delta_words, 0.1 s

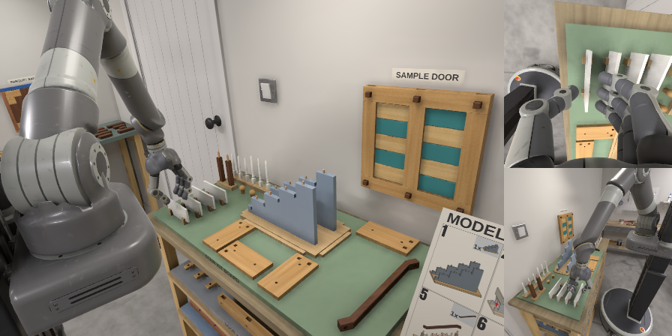R -332 532 1035, 7 100 7, 74 -9 66, 32, tips 0 -29 176, 30 26 178, 0 26 178, -30 26 178. Base. Camera 647, -4 41 91, 99 11 0

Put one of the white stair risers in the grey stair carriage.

R right 1 down 12 tipright 1 close 9t500505500i500495500m500495500r500495500
